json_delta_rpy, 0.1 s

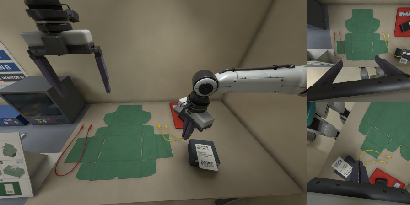R 389 -205 175, 0 1 -100, 97 25 0, 3. L 484 153 391, 0 0 -100, 0 -100 0, 128. Base. Camera 154 -16 574, 77 -14 -62, -18 -98 0

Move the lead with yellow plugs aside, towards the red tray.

{"right": {"position": {"x": 2.4, "y": -19.4, "z": -0.7}, "rotation": {"roll": 0.2, "pitch": 0.0, "yaw": 4.2}}}
